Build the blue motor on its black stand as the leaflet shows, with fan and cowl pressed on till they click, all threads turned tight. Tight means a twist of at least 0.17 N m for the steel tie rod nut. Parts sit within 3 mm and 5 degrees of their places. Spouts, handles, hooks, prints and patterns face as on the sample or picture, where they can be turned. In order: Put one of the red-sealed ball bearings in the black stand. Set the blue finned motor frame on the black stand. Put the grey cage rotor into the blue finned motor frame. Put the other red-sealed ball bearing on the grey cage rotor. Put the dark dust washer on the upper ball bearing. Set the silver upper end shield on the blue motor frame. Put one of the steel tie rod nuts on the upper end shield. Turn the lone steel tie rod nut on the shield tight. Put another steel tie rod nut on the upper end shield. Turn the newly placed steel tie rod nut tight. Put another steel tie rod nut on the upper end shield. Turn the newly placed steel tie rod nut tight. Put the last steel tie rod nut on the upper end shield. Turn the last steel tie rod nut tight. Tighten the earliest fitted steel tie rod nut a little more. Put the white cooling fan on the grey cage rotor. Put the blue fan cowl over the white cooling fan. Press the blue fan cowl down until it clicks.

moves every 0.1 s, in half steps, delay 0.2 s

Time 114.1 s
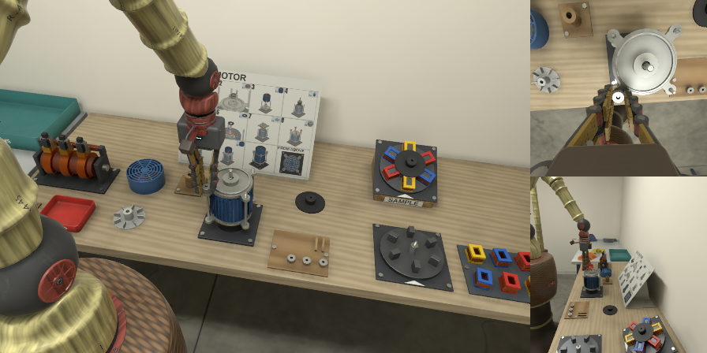C542 R472662419500600500592500462018e445512356

R501496498502620501500
R501496498502618501500
R501496498500618500500
R501496498500618500500
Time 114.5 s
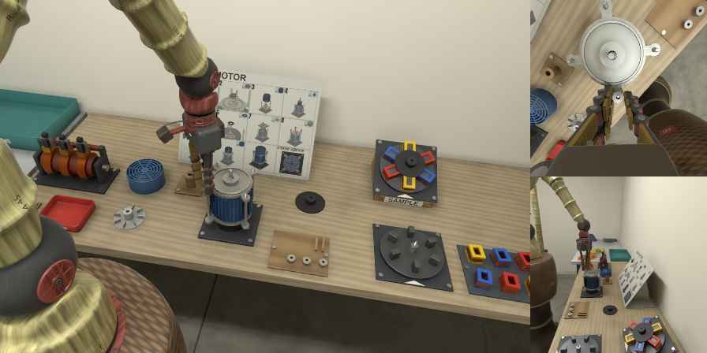C542 R472662419500600500534500406018e445512356

R501496498502616501500
R503496499502604501500
R503496499500586500510
R503496499501550498507
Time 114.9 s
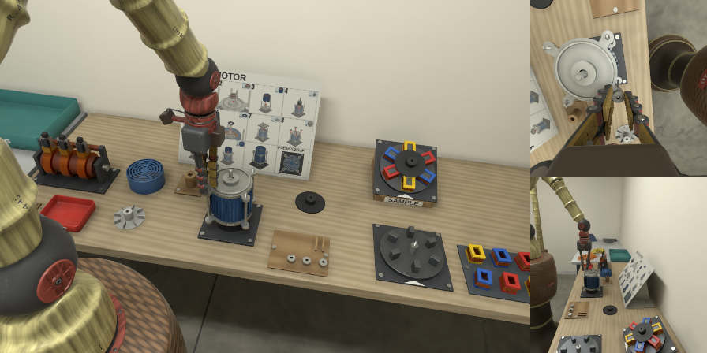C542 R472662419499600500456500410018e445512356

R503496499501520498500
hold
hold
hold
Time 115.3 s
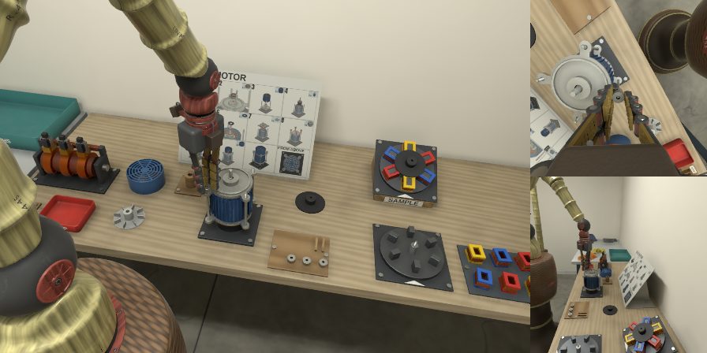C542 R472662419500600500437500423020e445512356

hold
hold
hold
R500498496500468500500
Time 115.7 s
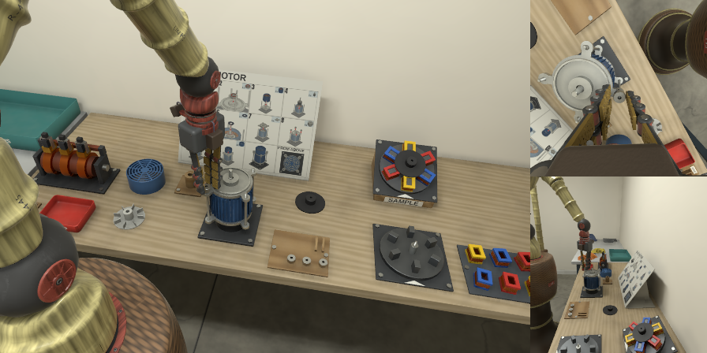C542 R472662419500600500437500422026e445512356

R500498496500434500500
R500496496500406500500
R499496497500392500500
R501496498500384500500
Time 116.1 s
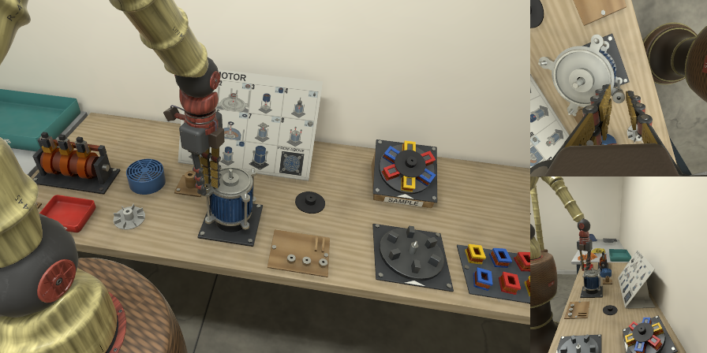C542 R472662419500600500462500407025e445512356

R502498496500382500500
R502498496500382500500
R500498496500380500500
R499496497500380500500
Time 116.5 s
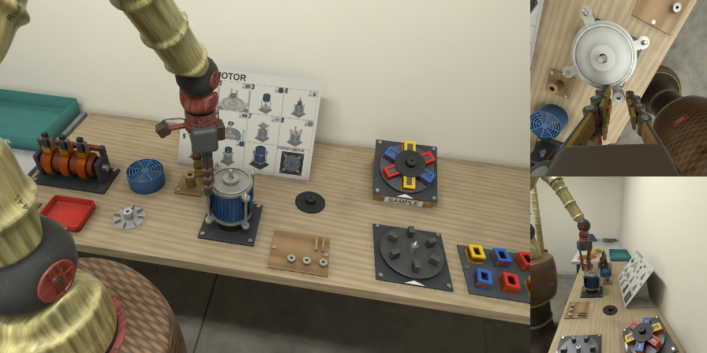C542 R472662419500600500541500409025e445512356

R499496497500382500500
R501496498500382500500
R502498496501382498500
R502498496501382498500
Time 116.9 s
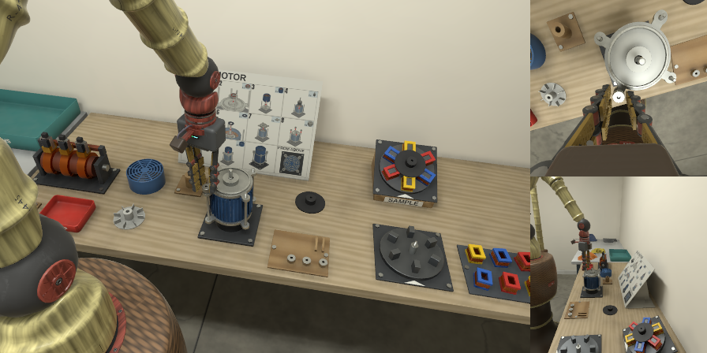C542 R472662419500600500598500479025e445512356

R500498496500382500500
R499496497500380500500
R499496497500380500500
R499496497500382500500
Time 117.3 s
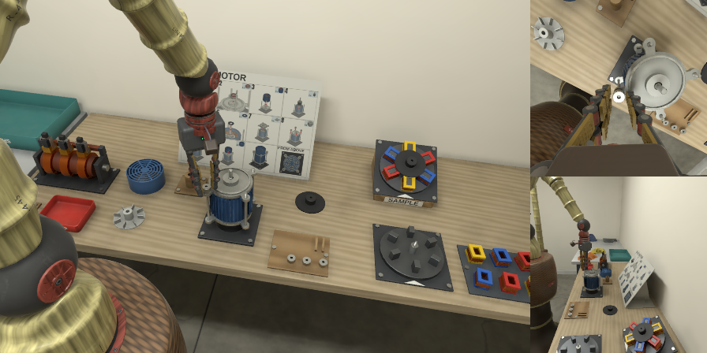C542 R472662419500600500581500559025e445512356

R500496496500382500500
R502498496500382500500
R502498496501382498500
R501498498501382498500
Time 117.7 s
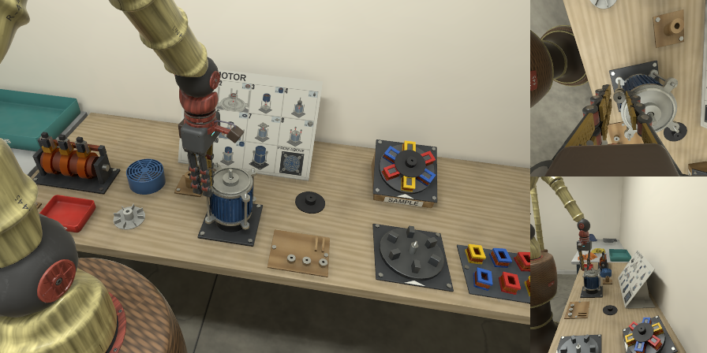C542 R472662419500600500511500599025e445512356

R499496497500384500500
R499496497500396500500
R502496496500414500500
R502498496500450500500
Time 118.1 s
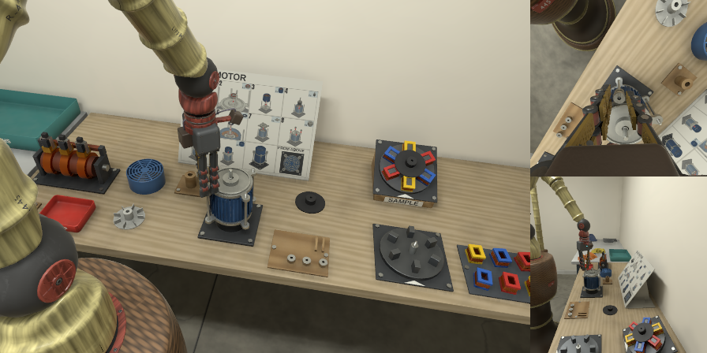C542 R472662419500600500437500577025e445512356

R500498496500480500500
R499498497
R499496497500500500490
hold
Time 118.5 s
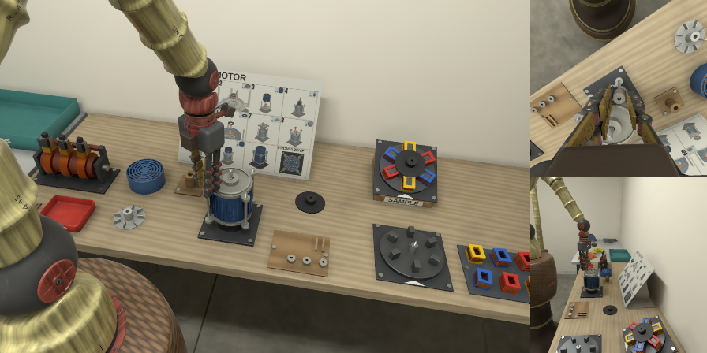C542 R472662419500600500421500561026e445512356

hold
hold
hold
hold
hold
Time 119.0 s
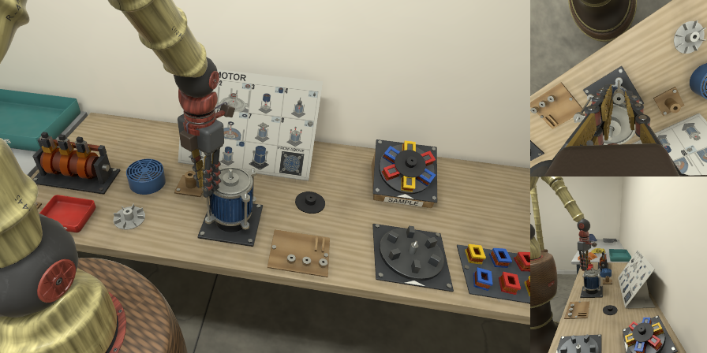C542 R472662419500600500421500561020e445512356

R502496496500500500495
R502496496500506500500
R502496496500532500500
R502496496500562500500
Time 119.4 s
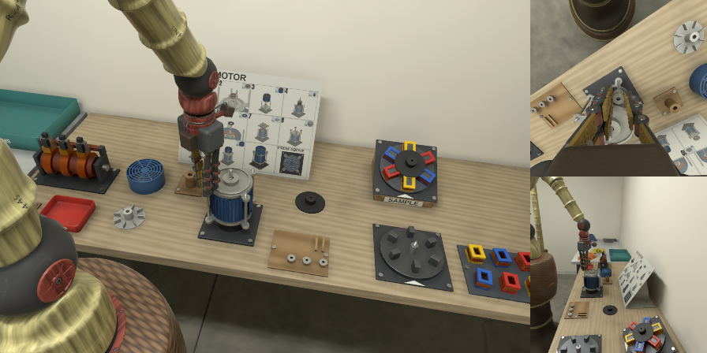C542 R472662419500600500421500561019e445512356

R502496496500592500500
R503496495500610500500
R503496495500618500500
R503496495500620500500
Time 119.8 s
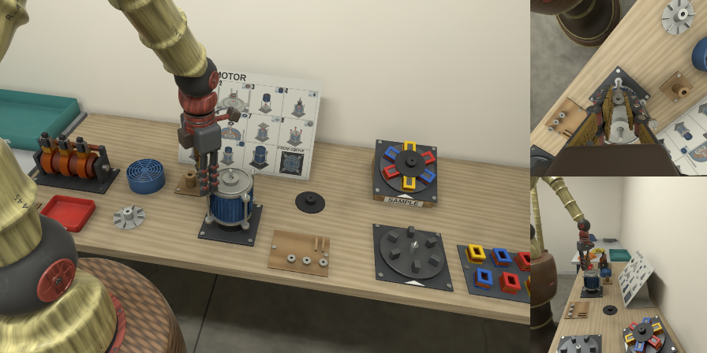C542 R472662419500600500458500591019e445512356

R504496493500620500500
R504496493500620500500
R502496492500620500500
R501496494498620499500
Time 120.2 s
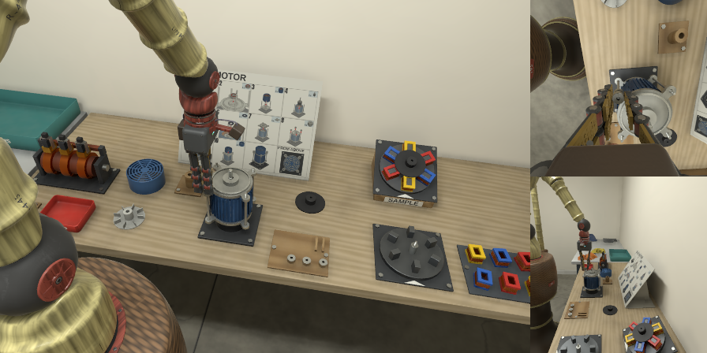C542 R472662419500600501538499592019e445512356

R499496493497620501500
R499496493499620502500
R499496493499620502500
R499496493499620502500
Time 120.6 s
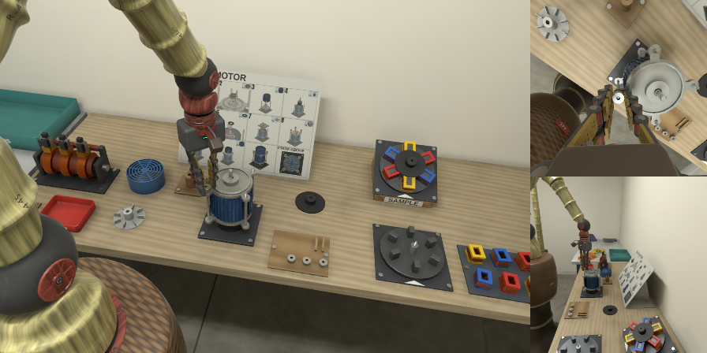C542 R472662419500600500594500534018e445512356

R499496493499620502500
R499496493499622502500
R499496493499622502500
R498496495499620502500
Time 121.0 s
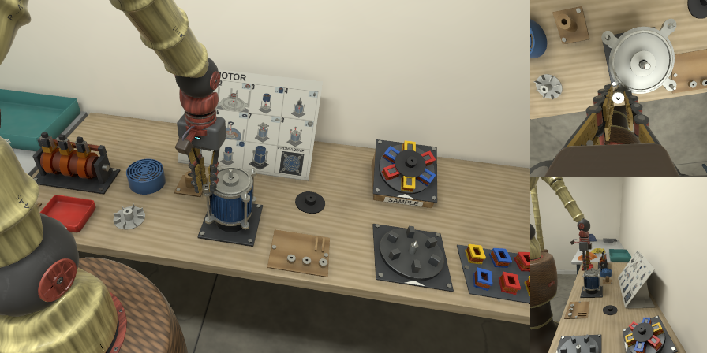C542 R472662419500600501588500453018e445512356

R498496495500620500500
R498496495500620500500
R498496495500620500500
R498496495501618503500
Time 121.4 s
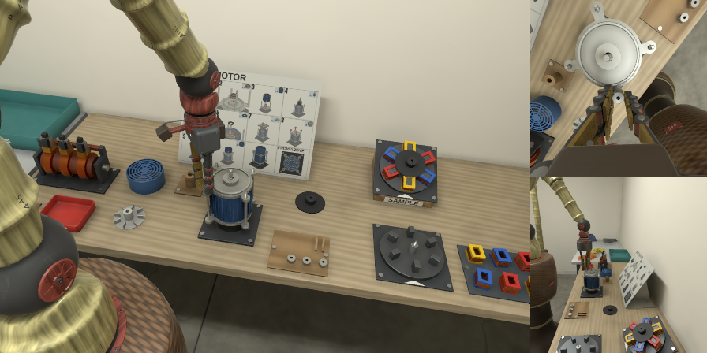C542 R472662419501600500524500403018e445512356

R498496495501606503500
R498496495502586501510
R500496496500552500507
hold
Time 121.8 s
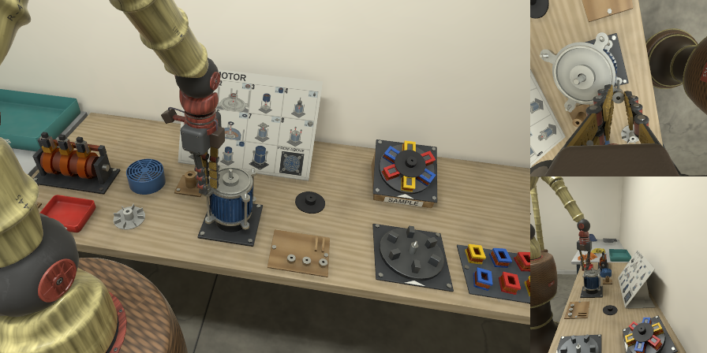C542 R472662419500600500450500413018e445512356

hold
hold
hold
R499498497500496500500
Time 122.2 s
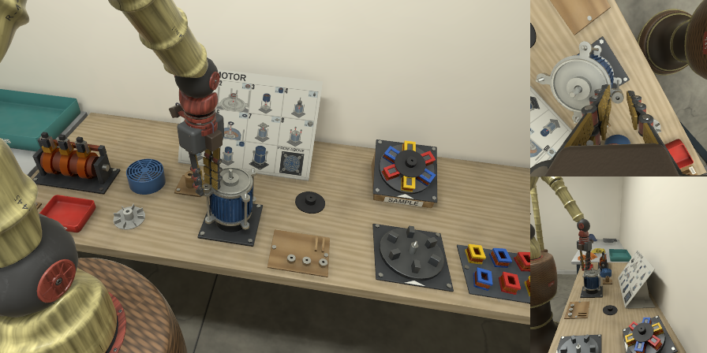C542 R472662419500600500438500422027e445512356

R499498497500470500500
R499498497500438500500
R501496498500408500500
R501496498500390500500
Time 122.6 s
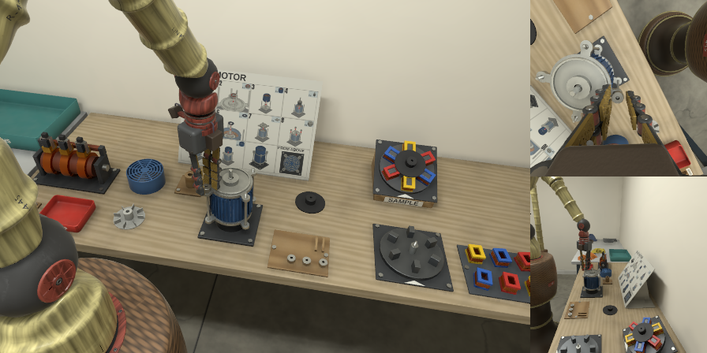C542 R472662419500600500449500414026e445512356

R501496498500384500500
R500498496500382500500
R500498496500382500500
R502498496500380500500
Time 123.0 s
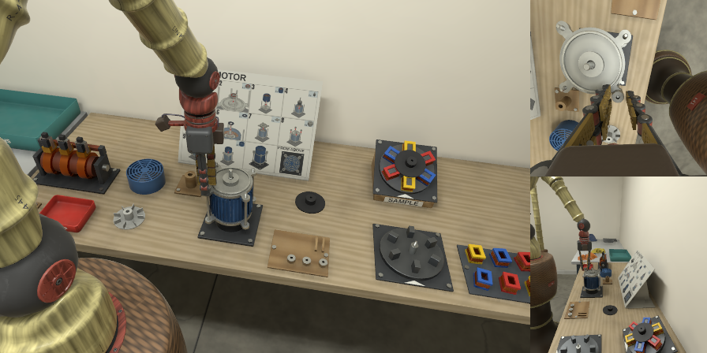C542 R472662419500600500521500402026e445512356

R501496498500382500500
R501496498500382500500
R501496498500382500500
R501498498500380500500
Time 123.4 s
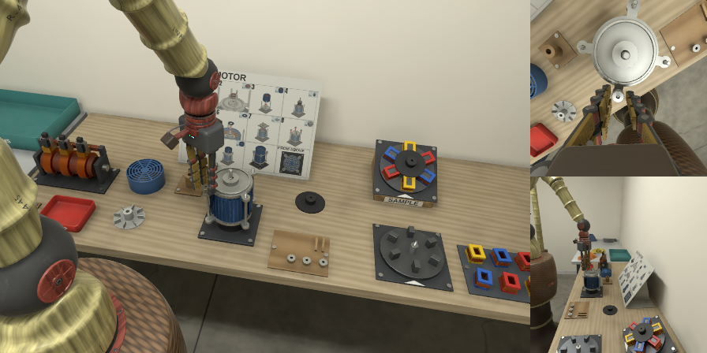C542 R472662419500600500587500450026e445512356

R500498496500380500500
R500498496500382500500
R499496497501382498500
R501496498501382498500
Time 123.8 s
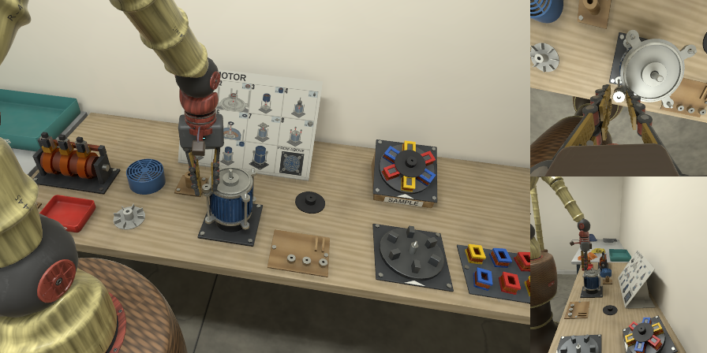C542 R472662419500600500595500531026e445512356

R501496498500382500500
R502498496500382500500
R501498498500382500500
R500498496500380500500
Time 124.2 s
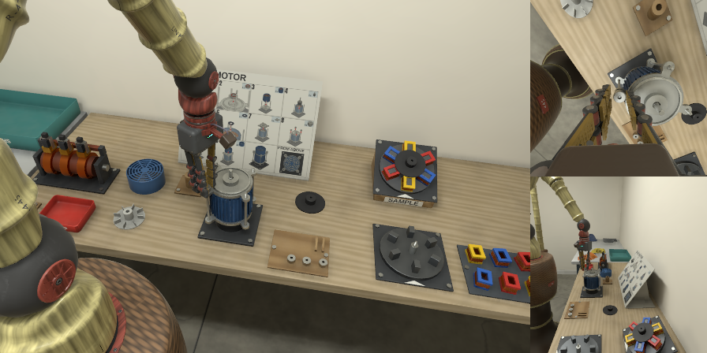C542 R472662419500600500541500591026e445512356

R499496497500380500500
R500496496500384500500
R501496498500398500500
R501496498500416500500
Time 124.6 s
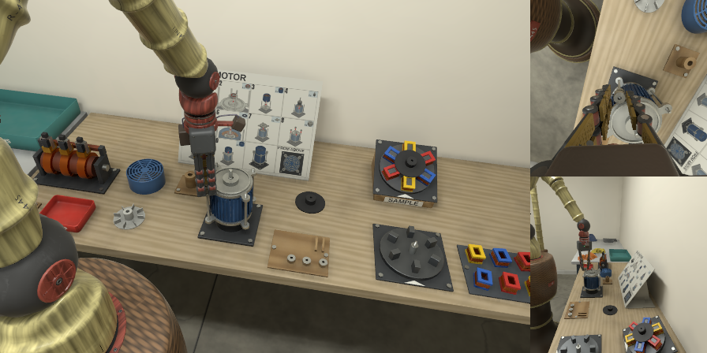C542 R472662419500600500469500595026e445512356

R501498498500450500500
R500498496500480500500
hold
hold
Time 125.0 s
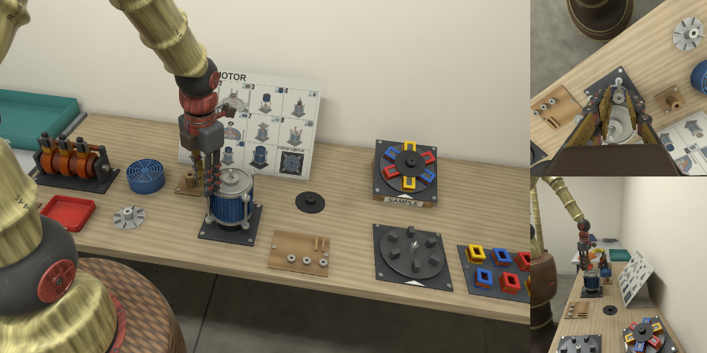C542 R472662419500600500422500562026e445512356

R501496498502500501482
hold
hold
hold
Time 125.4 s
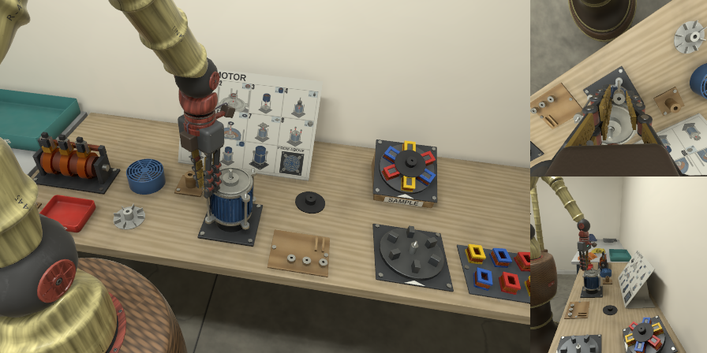C542 R472662419500600500421500561026e445512356

hold
hold
hold
hold
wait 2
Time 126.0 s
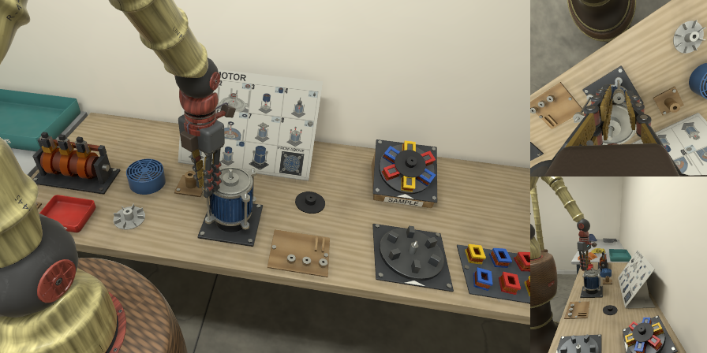C542 R472662419500600500421499561019e445512356

hold
hold
R502496496500506500500
R502496496500530500500
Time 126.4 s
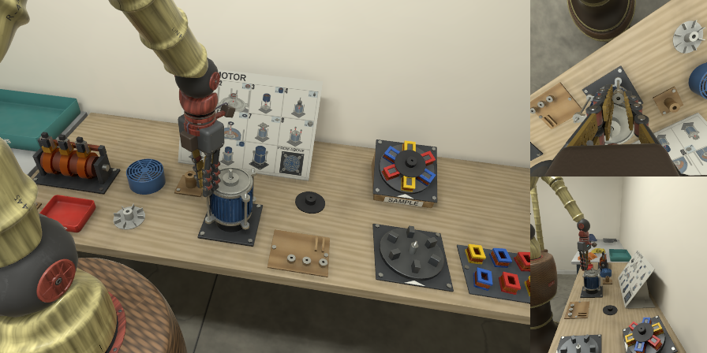C542 R472662419500600500421499561018e445512356

R502496496500558500500
R502496496500586500500
R502496496500602500500
R503496495500610500500
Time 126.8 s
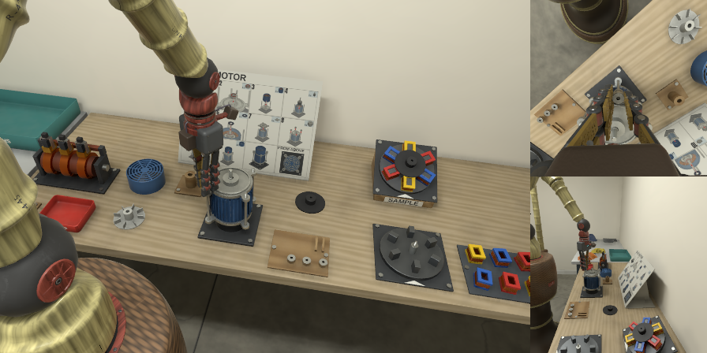C542 R472662419500600501440499580018e445512356

R503496495500612500500
R503496495500612500500
R501496494499612502500
R501496494499612502500
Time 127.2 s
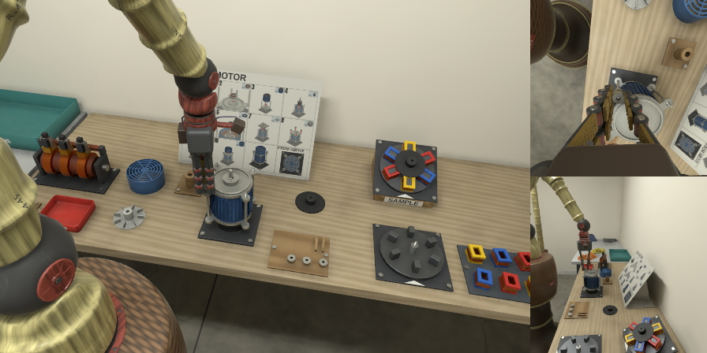C542 R472662419500600500512500599018e445512356

R502496492500614500500
R502496492500614500500
R501496494500612500500
R499496493499612502500
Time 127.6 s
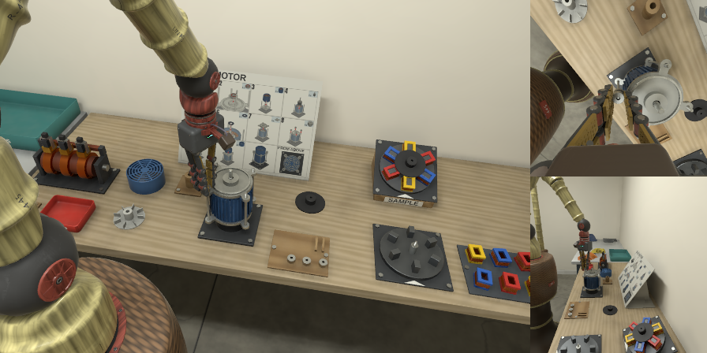C542 R472662419500600501578499562018e445512356

R499496493499612502500
R499496493499612502500
R499496493499612502500
R499496493499614502500
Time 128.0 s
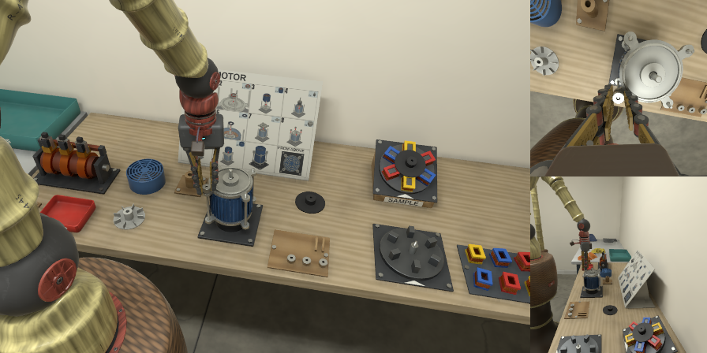C542 R472662419500600501599500489018e445512356

R498496495499614502500
R498496495499612502500
R498496495501612503500
R498496495501612503500
